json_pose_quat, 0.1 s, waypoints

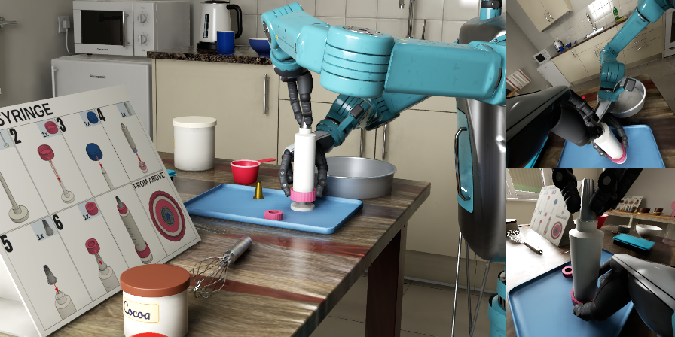R 469 37 39, -10 60 -79, 99 17 1, 30, tips 16 15 124, 17 75 125, 6 45 63. L 465 41 187, -22 -11 -97, -26 97 -5, 9, tips 16 -33 124, 21 -57 125, 4 -57 125. Base. Camera 332 1497 429, 16 -96 -23, -99 -16 1
{"right": {"position": [0.469, 0.037, 0.039], "rotation": [0.243, -0.611, -0.724, -0.210], "gripper": 0.030, "thumb": [0.016, 0.015, 0.124], "index": [0.017, 0.075, 0.125], "middle": [0.006, 0.045, 0.063]}, "left": {"position": [0.465, 0.041, 0.187], "rotation": [0.117, 0.126, -0.984, 0.040], "gripper": 0.009, "thumb": [0.016, -0.033, 0.124], "index": [0.021, -0.057, 0.125], "middle": [0.004, -0.057, 0.125]}, "base": [0.000, 0.000, 0.000]}

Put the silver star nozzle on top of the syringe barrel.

{"right": {"position": [0.469, 0.038, 0.037], "rotation": [0.240, -0.612, -0.725, -0.205], "gripper": 0.015, "thumb": [0.016, 0.043, 0.118], "index": [0.019, 0.049, 0.118]}, "left": {"position": [0.465, 0.041, 0.188], "rotation": [0.116, 0.126, -0.984, 0.040], "gripper": 0.000, "thumb": [0.016, -0.040, 0.122], "index": [0.020, -0.052, 0.124], "middle": [0.004, -0.053, 0.124]}, "base": [-0.001, 0.000, 0.000]}
